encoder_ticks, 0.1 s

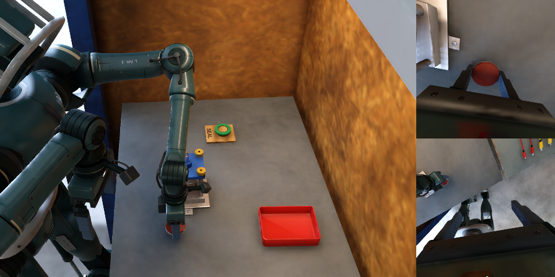R joints 132 53 -96 125 -53 98 -106, 299 -186 366, 0 0 -100, 0 -100 0, 110. L joints 97 17 -126 104 -91 55 -80, 389 59 32, -1 0 -100, 26 -96 0, 55. Torso joints 450. Base. Camera 610 -768 1105, -12 74 -66, 98 17 2
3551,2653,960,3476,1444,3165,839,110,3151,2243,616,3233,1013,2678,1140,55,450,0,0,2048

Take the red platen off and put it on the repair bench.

3551,2653,960,3476,1444,3165,839,110,3128,2236,606,3217,991,2664,1146,45,450,0,0,2048
